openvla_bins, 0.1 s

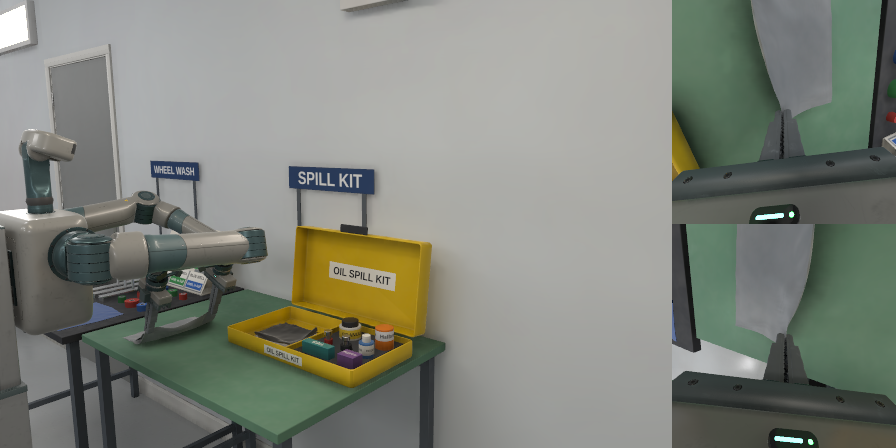R -622 348 1854, -26 88 39, 70 45 -55, 2. L -451 314 2042, -26 88 39, -70 -45 55, 2. Base. Camera 697, -1 -99 -16

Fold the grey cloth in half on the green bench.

133 133 125 128 128 128 1 133 133 124 128 128 128 3 128 128 128
